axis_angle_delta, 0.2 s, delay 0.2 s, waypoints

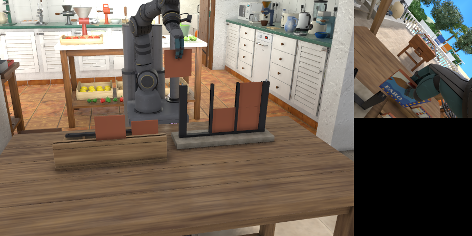R 481 70 1130, 5 0 -100, 100 0 5, 3, tips 13 29 104, 20 45 105, 6 46 105. Base. Camera 1632 -156 1339, -92 18 -36, 19 98 1

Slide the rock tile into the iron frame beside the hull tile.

position: -0.6 8.1 0.0; rotation: 0.83 0.03 0.56 0.2; gripper: 0.0; thumb: 0.1 1.1 -0.4; index: -0.1 -0.5 -0.2; middle: -0.1 -0.5 -0.2
base: 0.0 0.0 0.0
